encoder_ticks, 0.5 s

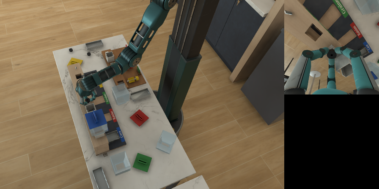R joints -19 28 67 -39 -95 -91, 532 84 170, 0 3 -100, -29 96 3, 22, tips 0 -17 153, 16 9 152, -18 10 152. Torso joints 805. Base. Camera 585 851 1347, -26 -49 -83, -92 38 6
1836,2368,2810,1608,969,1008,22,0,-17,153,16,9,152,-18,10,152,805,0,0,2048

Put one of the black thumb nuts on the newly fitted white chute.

1833,2376,2767,1606,992,1030,6,0,-9,149,7,3,148,-7,4,146,805,0,0,2048
